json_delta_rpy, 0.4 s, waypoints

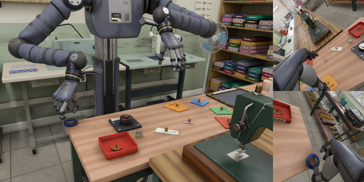R 427 -331 33, 1 -1 -100, 74 -68 1, 31, tips 15 16 110, 15 79 111, 7 44 72, -10 41 64, -22 39 59. L 465 76 213, 0 0 -100, -100 0 0, 96, tips 15 12 123, 21 -106 124, 4 -106 125, -13 -107 122, -28 -104 102. Camera 1187 -439 434, -83 43 -36, 44 90 4

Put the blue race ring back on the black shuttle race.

{"right": {"position": {"x": 0.1, "y": 0.0, "z": -0.1}, "grip": 0.51, "thumb": {"thumb_x": 2.3, "thumb_y": -15.4, "thumb_z": 10.9}, "index": {"index_x": -1.2, "index_y": 16.9, "index_z": 12.5}, "middle": {"middle_x": 0.0, "middle_y": -0.6, "middle_z": 2.8}, "ring": {"ring_x": 0.0, "ring_y": -0.5, "ring_z": 1.3}, "little": {"little_x": 0.2, "little_y": 0.3, "little_z": 0.6}}, "left": {"position": {"x": 0.1, "y": 0.1, "z": 0.1}}}
